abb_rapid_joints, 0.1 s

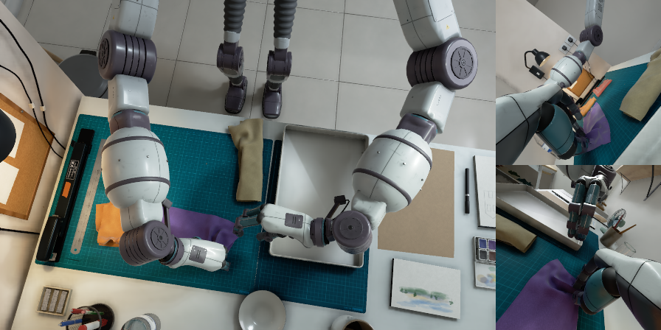R joints 79 10 -39 48 69 -75 -66, 883 -21 28, 1 -1 -100, 13 99 -1, 0, tips 23 52 150, 30 71 153, 6 70 152. L joints 77 36 -59 70 129 -59 -103, 814 83 104, 25 -53 -81, 21 84 -49, 39, tips 21 -28 153, 30 -88 154, 6 -88 155. Torso joints 467. Base. Camera 924 78 1038, -29 -3 -96, -14 99 1
T_ROB_R: MoveAbsJ [78.6,10.0,-39.5,48.4,69.2,-75.0,-65.8], vmax, fine, tool0;
T_ROB_R: g_MoveTo 0.0;
T_ROB_R: Set_thumb [22.5,51.7,150.5];
T_ROB_R: Set_index [29.6,70.7,153.2];
T_ROB_R: Set_middle [5.6,70.4,152.4];
T_ROB_L: MoveAbsJ [76.8,35.9,-59.2,69.7,129.0,-59.1,-103.4], vmax, fine, tool0;
T_ROB_L: g_MoveTo 39.3;
T_ROB_L: Set_thumb [21.1,-28.2,153.1];
T_ROB_L: Set_index [30.3,-87.7,154.4];
T_ROB_L: Set_middle [5.7,-88.1,154.6];
Set_torso [466.6];
Set_base [0.0,0.0,0.0];

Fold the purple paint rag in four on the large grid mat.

T_ROB_R: MoveAbsJ [78.7,10.3,-39.4,49.2,69.1,-75.5,-65.1], vmax, fine, tool0;
T_ROB_R: Set_thumb [23.4,60.5,147.4];
T_ROB_R: Set_index [29.4,62.9,150.2];
T_ROB_R: Set_middle [5.8,69.9,152.5];
T_ROB_L: g_MoveTo 39.1;
T_ROB_L: Set_thumb [21.3,-28.5,153.2];
T_ROB_L: Set_index [30.2,-87.1,154.4];
T_ROB_L: Set_middle [5.7,-87.9,154.6];
Set_base [-0.1,-0.2,0.0];
